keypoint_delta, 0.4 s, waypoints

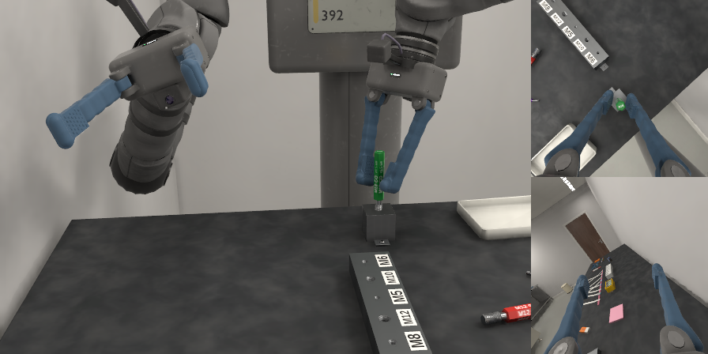R -133 151 608, -8 7 -99, -93 34 10, 124. L 141 335 875, -29 92 -27, -67 1 75, 25. Camera 421, -1 35 94, 100 4 0

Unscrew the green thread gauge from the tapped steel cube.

R500500500500500499500500500 L512499461512498591436499569
